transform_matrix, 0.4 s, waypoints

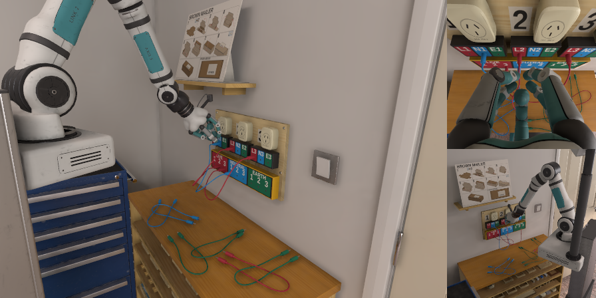R 616 -86 353, 64 -30 -71, -77 -32 -56, 21, tips 0 -18 147, 18 -6 147, 9 14 147, 12 -17 93, -16 -5 147. Camera -250 -697 593, 81 53 -26, 55 -84 2
matrix: 0.058 -0.766 0.640 0.616 -0.899 -0.319 -0.300 -0.086 0.433 -0.558 -0.708 0.353; gripper: 0.021; thumb: 0.000 -0.018 0.147; index: 0.018 -0.006 0.147; middle: 0.009 0.014 0.147; ring: 0.012 -0.017 0.093; little: -0.016 -0.005 0.147

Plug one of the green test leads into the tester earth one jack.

matrix: 0.432 -0.819 0.377 0.492 -0.858 -0.502 -0.109 -0.149 0.279 -0.277 -0.920 0.284; middle: 0.010 0.014 0.147; ring: 0.013 -0.017 0.093
